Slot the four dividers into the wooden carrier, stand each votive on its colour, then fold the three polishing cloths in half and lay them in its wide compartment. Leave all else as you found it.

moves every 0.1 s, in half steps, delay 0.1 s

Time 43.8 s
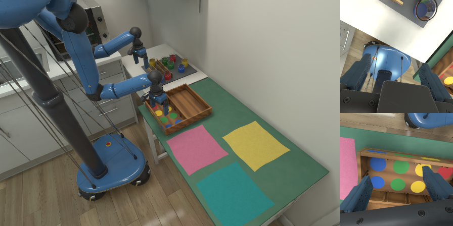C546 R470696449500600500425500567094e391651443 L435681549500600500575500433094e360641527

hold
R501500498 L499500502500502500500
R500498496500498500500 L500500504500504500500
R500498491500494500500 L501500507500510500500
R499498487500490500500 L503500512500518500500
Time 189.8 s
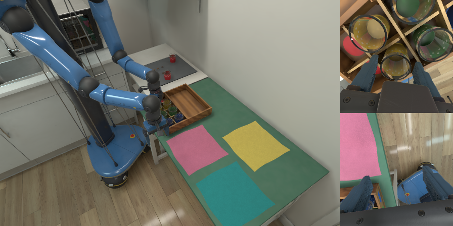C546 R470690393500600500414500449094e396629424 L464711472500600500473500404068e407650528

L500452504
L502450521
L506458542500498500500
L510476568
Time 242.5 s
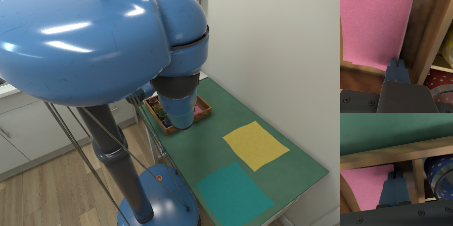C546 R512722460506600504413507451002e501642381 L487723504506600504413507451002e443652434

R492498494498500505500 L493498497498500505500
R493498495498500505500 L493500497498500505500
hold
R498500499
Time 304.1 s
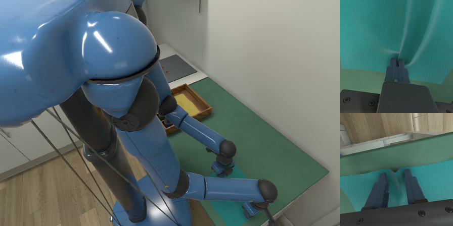C546 R569727317500600500412500452032e492650319 L546727360501600500412501452002e484646406

R500506500500500500494
hold
hold
hold
R500506500500500500496
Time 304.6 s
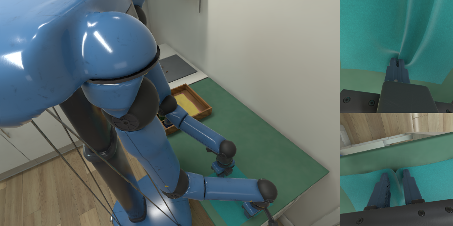C546 R569727317500600500412500452026e492650319 L546727360501600500412501452002e484646406

hold
hold
hold
R502506501502500501495
hold
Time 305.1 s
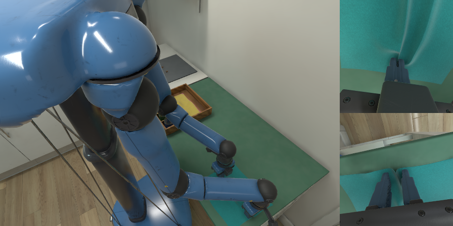C546 R569727317500600500412500452023e492650319 L546727360501600500412501452002e484646406

hold
R500506500
R500506500500500500496
hold
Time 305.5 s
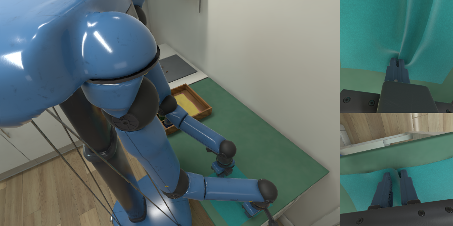C546 R569727317500600500412500452015e492650319 L546727360501600500412501452002e484646406

hold
hold
hold
hold
R500506500500500500494
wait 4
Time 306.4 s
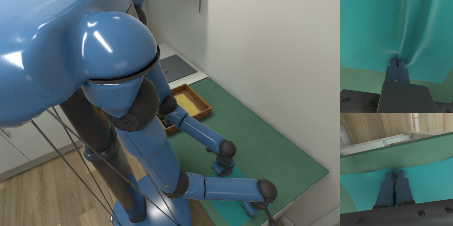C546 R570727317500600500412500452009e492650319 L546727360501600500412501452002e484646406

hold
R500506500502500501497
hold
R502506501500500500505
hold
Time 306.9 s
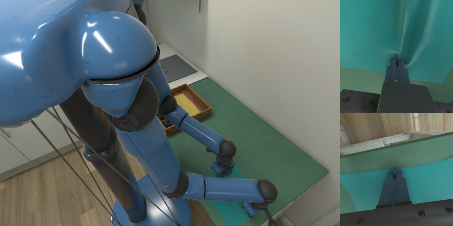C546 R569727317500600500412500452003e492650319 L546727360501600500412501452002e484646406

R502506501500500500495
hold
hold
hold
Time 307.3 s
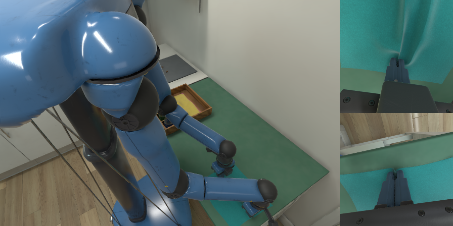C546 R570727317500600500412500452006e492650319 L546727360501600500412501452002e484646406

hold
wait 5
R500502500 L500502500
R500498500 L500498500
R500490500 L500488500
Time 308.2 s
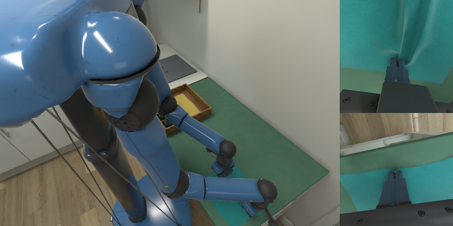C546 R569727317500600500412500452002e492650319 L546727360501600500412501452002e484646406

R500478500 L500478500
R500470500 L500470500
R497466501 L500468500
R497466501 L500466500
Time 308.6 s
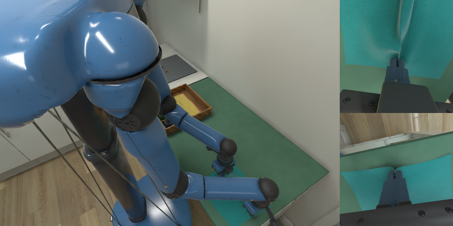C546 R570723317500600500412500452002e491650319 L546723360501600500412501452002e483646407

R500468500 L500466500
R500468500 L500466500
R500466500 L500468500
R500466500 L498468499
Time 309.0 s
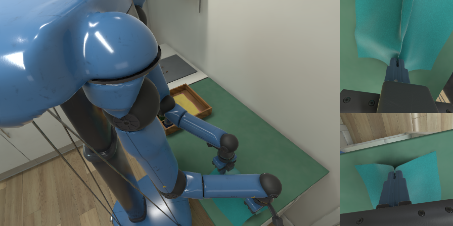C546 R569715317500600500412500452002e490650319 L546715360501600500412501452002e482647408

R498466499 L498466499
R498466499 L500466500499500502500
R500466500 L500466500
R500466500 L502466501
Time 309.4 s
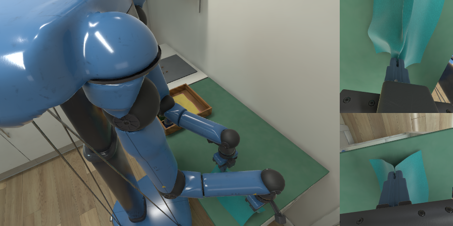C546 R569708317500600500412500452002e489650319 L546708360501600500412500452002e482647408

R499466502 L501466503
R500466504 L502466505
R500466509 L503468508
R501468513501502498500 L504468515503502499500
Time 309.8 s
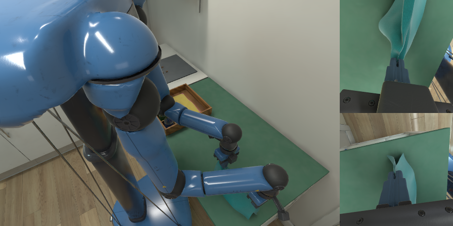C546 R569700318500600500412500452002e490650319 L546700361500600500412500452002e482647409

R502470521502504496500 L507468523503504497500
R503472528502506495500 L510470531502506495500
R503472532502508495500 L513472536503508493500
R502472536502508495500 L513474541503508493500
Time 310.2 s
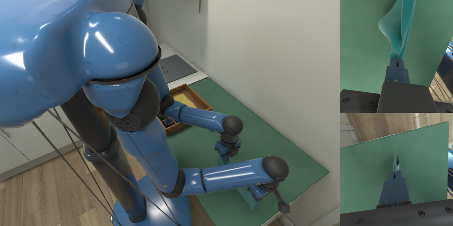C546 R570693322503600501411503455002e490650319 L548693365503600501411503455002e481647410

R503472538503506493500 L514474543502506495500
R503474538503506493500 L516474544502506495500
R504474537504506495500 L515474541505508493500
R503476532504506495500 L514476539505506493500
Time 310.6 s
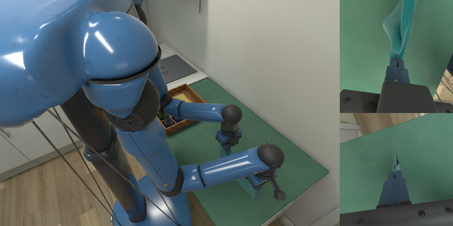C546 R570687330508600503409509460002e489650320 L551687375507600503409508460002e480648413

R504478530502506495500 L511480533502506495500
R502484525502506495500 L509484528502504496500
R503486519 L506486520502504496500
R501492513501502498500 L505490513
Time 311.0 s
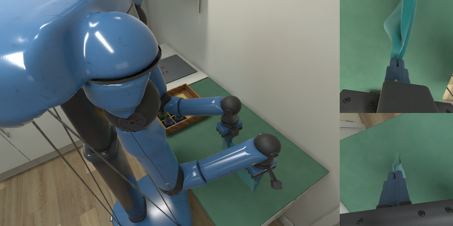C546 R571683337512599504407513464002e489650321 L553683382512599504408512464002e479649415

R501494507 L503494508
L503496503501500498500
R500498500
hold
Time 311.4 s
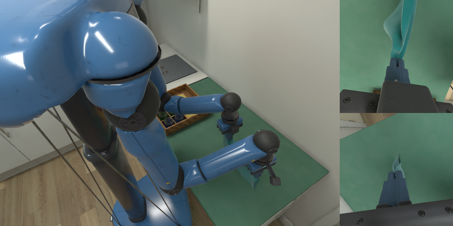C546 R571681339513599504407514465002e490650322 L554681385513599505407514465002e479649416

hold
hold
hold
R499500502
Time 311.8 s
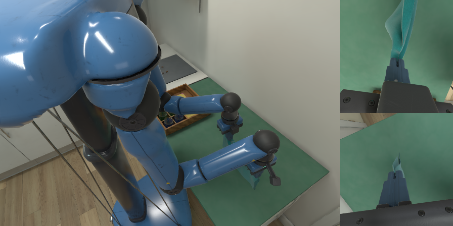C546 R571681339513599505407514465002e490650322 L554681384513599505407514465002e479649416

hold
hold
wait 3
B500500503
B501502514
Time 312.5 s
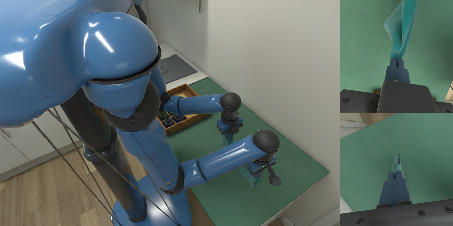C546 R571681339513599504407514465002e490650322 L554681384513599505407514465002e479649416

B502505529
B503508543
B504510555
B505511564
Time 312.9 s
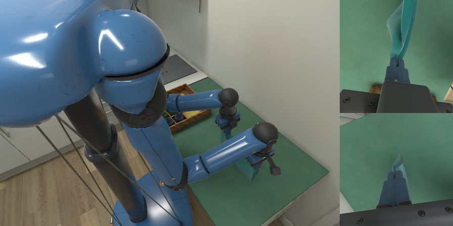C546 R574681351513599506410514458002e494650327 L553681395513599506410514458002e475649420

R499500502 B505511568
B505511567
B505510562
B504509554
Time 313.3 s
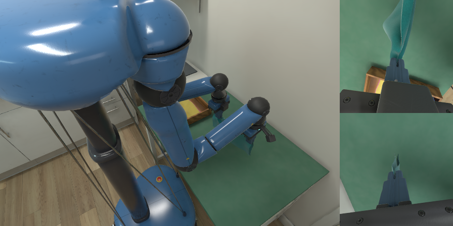C546 R576681382511599508421514441002e503650343 L547681421511599508421514441002e466649430

B503507542
B502505527
B501502511
hold
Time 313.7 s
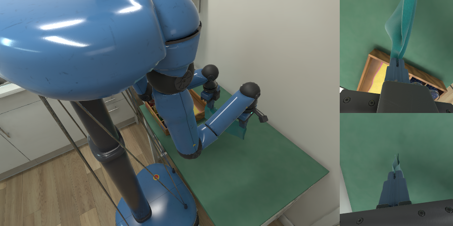C546 R574681403510599509429514431002e506650354 L540681438510599509429514431002e459649435

hold
B500500500
hold
L498500504
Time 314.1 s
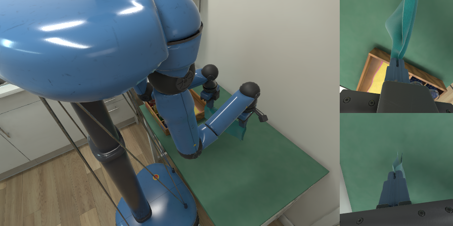C546 R574681402510599510429514431002e506650354 L540681437510599510429514431002e458649435

R498498505 L499500506
R496498509500502500500 L498498510500502500500
R493500512500504500500 L497498516500504500500
R490500517500506500500 L497498523500506500500
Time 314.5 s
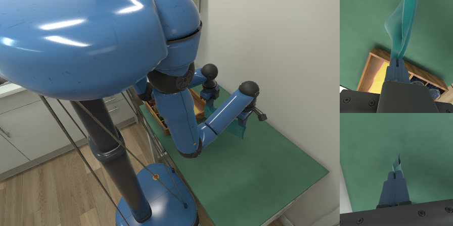C546 R573681404510599509429514431002e507650354 L540681439510599510429514431002e458649436

R487498525500506500500 L495498531500506500500
R482496531500508500500 L493498541500508500500
R479496539500510500500 L493498550500510500500
R477496542500512500500 L493496556500512500500
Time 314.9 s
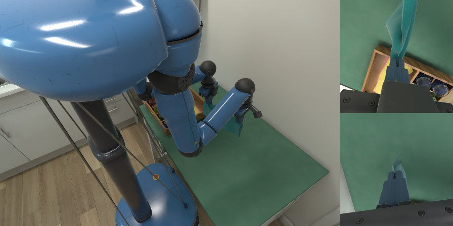C546 R571681408511599509426514434002e507650356 L539681444510599509426514434002e457649437

R476496544502512501500 L491496560503512499500
R475496548502512501500 L490496561503512499500
R475496548500514500500 L490496561500514500500
R475496548500514500500 L489496561500514500500
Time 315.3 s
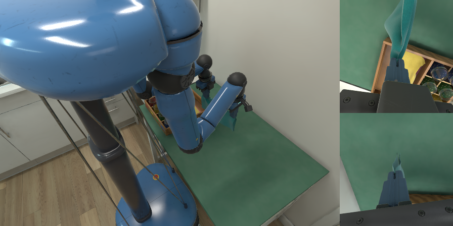C546 R565680419511599508420514442002e507650359 L537680458512599508420514442002e456649440

R474498550502512501500 L486496562502512501500
R471498551502510501500 L482498562502510501500
R470498552500506500500 L479498558
R470498554 L475498557
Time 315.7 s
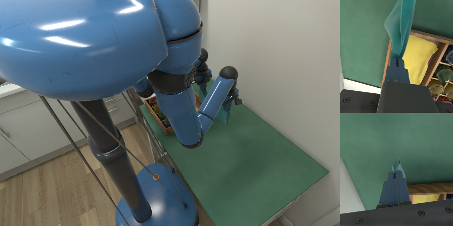C546 R559680430512599507414514450002e508648364 L534679472512599507414514450002e456649443

R469498556 L472500558
R467500555 L471500557
R469500556 L470500554
R470500554 L470500554
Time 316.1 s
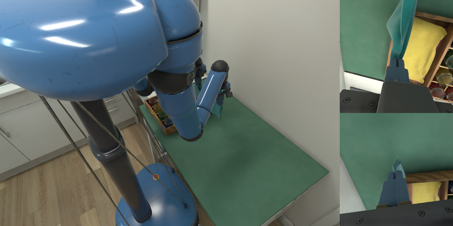C546 R552680442512599506414514451002e509647372 L528679485512599507414514450002e454649446

R470500554 L470500554
R469500556 L469500556
R469500556 L469500556
R470500554 L470500554
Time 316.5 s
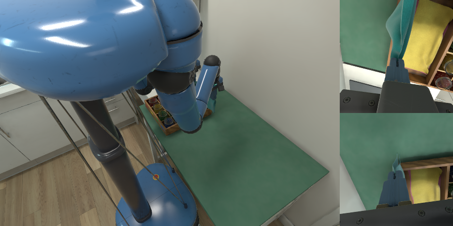C546 R545680454512599506414514451002e509644380 L521680497512599507414514451002e453649449

R469500550 L471500551
R474498545 L473500547
R478498540 L478498540
R481500533 L481500533
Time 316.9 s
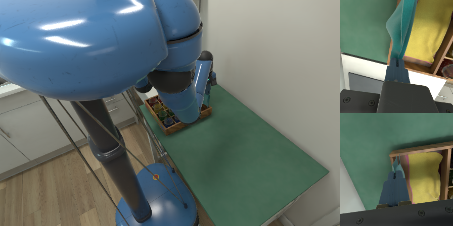C546 R539680466512599506414514451002e508640388 L514680509512599507414514451002e453649452

R485500524 L484500526
R487500519 L489498519
R493500512 L493498512
R497498507 L495500507
